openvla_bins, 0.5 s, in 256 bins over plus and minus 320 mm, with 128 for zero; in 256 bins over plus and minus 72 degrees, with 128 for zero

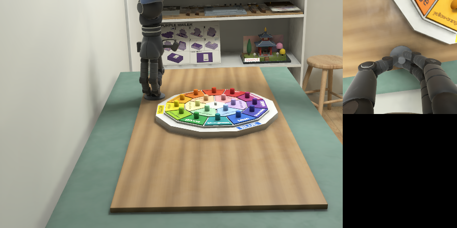R -53 -81 1521, 4 93 36, -29 36 -89, 8, tips 0 -15 175, 15 15 177, -15 16 177. Base. Camera 510, -4 -93 -36

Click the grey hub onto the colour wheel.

128 124 126 128 128 128 0 128 129 128 128 128 128 128 128 128 128 128 128
